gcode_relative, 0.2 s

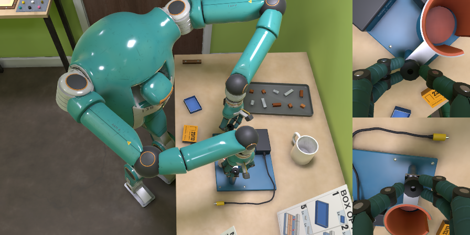R 520 31 121, 1 0 -100, -58 -81 0, 20, tips 0 -18 145, 12 18 146, -12 20 147. L 385 159 119, 7 -4 -100, -4 -100 4, 20, tips 0 19 145, 12 -18 146, -12 -18 146. Base. Camera 742 -474 1262, -39 38 -84, 71 70 -2

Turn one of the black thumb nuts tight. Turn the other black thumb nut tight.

T1 G91 G1 X-0.1 Y-1.0 Z0.0 A0.4 B0.5 C-24.7 S5.0
T2 G91 G1 X-0.8 Y-0.1 Z0.2 A1.6 B-0.7 C-24.8 S4.6
T2 M100 (thumb) 0.0 2.0 -0.2
